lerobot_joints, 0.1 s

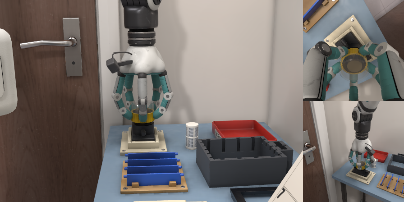R joints -9 44 97 1 38 -28, 611 93 77, 0 1 -100, 80 61 1, 46, tips 0 -30 146, 30 -10 146, 18 26 146, -18 25 146, -28 -9 146. Torso joints 728. Camera -43 -414 307, 78 58 -24, 59 -81 -1
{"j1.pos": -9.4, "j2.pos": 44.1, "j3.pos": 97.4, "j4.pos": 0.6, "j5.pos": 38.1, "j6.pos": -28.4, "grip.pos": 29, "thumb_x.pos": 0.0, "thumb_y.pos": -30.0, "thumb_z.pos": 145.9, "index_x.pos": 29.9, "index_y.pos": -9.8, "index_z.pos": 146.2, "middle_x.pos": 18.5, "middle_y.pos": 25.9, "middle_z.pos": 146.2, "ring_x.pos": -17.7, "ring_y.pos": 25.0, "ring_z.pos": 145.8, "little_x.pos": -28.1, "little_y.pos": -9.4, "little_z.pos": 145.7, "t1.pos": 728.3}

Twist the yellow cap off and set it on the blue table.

{"j1.pos": -9.5, "j2.pos": 44.4, "j3.pos": 96.9, "j4.pos": 0.1, "j5.pos": 38.7, "j6.pos": -54.5, "grip.pos": 20, "thumb_x.pos": 0.0, "thumb_y.pos": -4.0, "thumb_z.pos": 131.9, "index_x.pos": -6.2, "index_y.pos": 3.1, "index_z.pos": 123.2, "middle_x.pos": -2.4, "middle_y.pos": -7.0, "middle_z.pos": 123.6, "ring_x.pos": 4.1, "ring_y.pos": -3.1, "ring_z.pos": 123.9, "little_x.pos": 5.6, "little_y.pos": 0.9, "little_z.pos": 123.8, "t1.pos": 728.3}
